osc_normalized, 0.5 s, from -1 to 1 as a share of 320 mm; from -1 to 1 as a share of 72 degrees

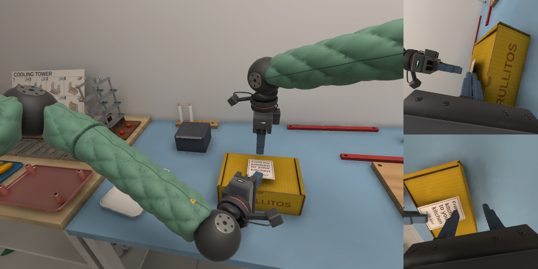R 839 -123 923, 1 1 -100, 100 7 1, 55. L 717 -128 902, 95 -28 -16, -17 -1 -99, 0. Camera 304 -144 1310, 78 30 -55, 30 -95 -9

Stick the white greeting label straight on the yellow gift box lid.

[-0.023, -0.002, -0.094, 0.000, 0.000, 0.000, 0.00, 0.000, 0.000, -0.005, 0.000, 0.000, 0.000, 1.00]
